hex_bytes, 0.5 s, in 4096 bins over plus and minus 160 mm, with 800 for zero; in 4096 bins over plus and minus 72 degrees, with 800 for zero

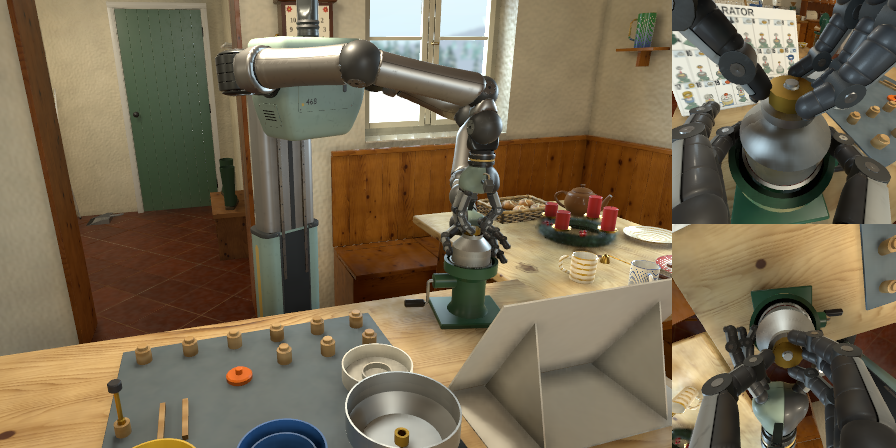R 326 371 1091, -2 100 -3, -100 -3 -2, 29, tips 0 -20 143, 23 13 144, 0 27 147, -23 11 144. L 323 436 1093, -12 33 -93, -99 0 13, 84, tips 0 53 145, 23 -78 145, 0 -49 148, -23 -78 145. Base. Camera 607, -1 31 95, 100 2 0

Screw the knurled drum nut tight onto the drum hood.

8038028007F67FB814E398008287F78008008088007E07F28007E97FC80080080080080080073F800800800800800800800800800800800800800800800
